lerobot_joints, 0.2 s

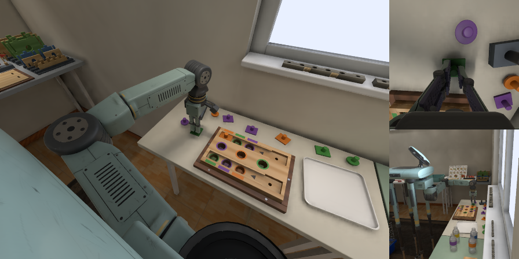R joints -89 98 86 104 81 92 68, 625 289 30, 0 0 -100, 99 11 0, 14. Torso joints 585. Base. Camera 223 43 514, 58 37 -73, 54 -84 0
{"j1.pos": -88.5, "j2.pos": 98.3, "j3.pos": 85.8, "j4.pos": 104.2, "j5.pos": 81.1, "j6.pos": 92.1, "j7.pos": 67.6, "grip.pos": 12, "t1.pos": 584.7, "forward.pos": 0.0, "left.pos": 0.0, "turn_left.pos": 0.0}

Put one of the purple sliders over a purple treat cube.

{"j1.pos": -88.5, "j2.pos": 98.4, "j3.pos": 85.8, "j4.pos": 104.1, "j5.pos": 81.1, "j6.pos": 92.1, "j7.pos": 67.6, "grip.pos": 6, "t1.pos": 584.7, "forward.pos": -0.1, "left.pos": 0.0, "turn_left.pos": 0.0}
